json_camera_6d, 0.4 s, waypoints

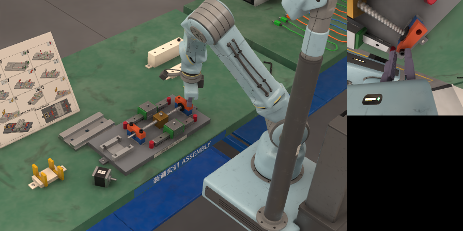R 52 -55 1873, -5 78 63, -3 -63 78, 18. Base. Camera 1217, 4 -77 -63
{"arm": {"position": [0.052, -0.055, 1.873], "rotation": [-0.998, -0.024, -0.053, -0.026, -0.627, 0.779], "gripper": 0.018}, "base": [0.000, 0.000, 0.000]}

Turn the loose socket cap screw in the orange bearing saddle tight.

{"arm": {"position": [0.048, -0.055, 1.875], "rotation": [-0.807, 0.337, -0.485, -0.588, -0.535, 0.607], "gripper": 0.018}, "base": [0.000, 0.000, 0.000]}
